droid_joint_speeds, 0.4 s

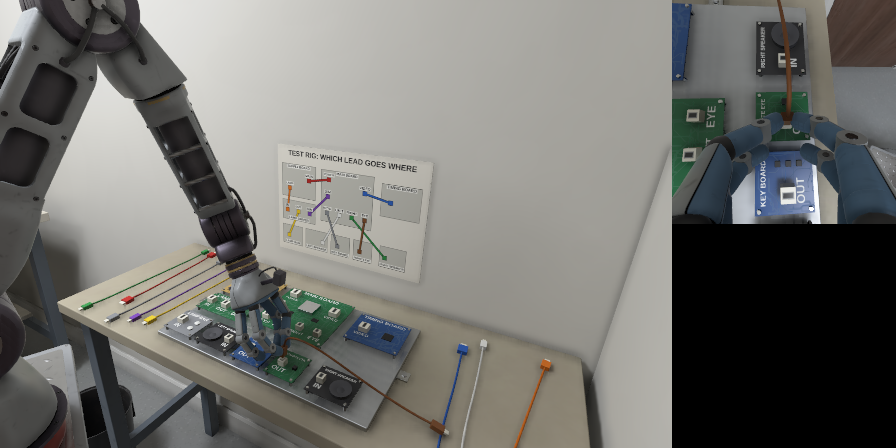R joints -11 24 135 -60 34 -139, 713 -43 55, 14 -47 -87, -91 -41 7, 6, tips 19 -7 146, 18 15 147, -18 25 147, -18 -25 147. Torso joints 355. Base. Camera 435 -581 531, 57 74 -35, 80 -60 3

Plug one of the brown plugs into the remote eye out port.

[0.10, 0.00, -0.04, 0.30, -0.12, -0.35, 1.00, 0.000, 0.000, 0.000, 0.000, 0.000, 0.000, 0.000, 0.000, 0.000, 0.000, 0.000, 0.000, 0.000, 0.000, 0.000, 0.000]
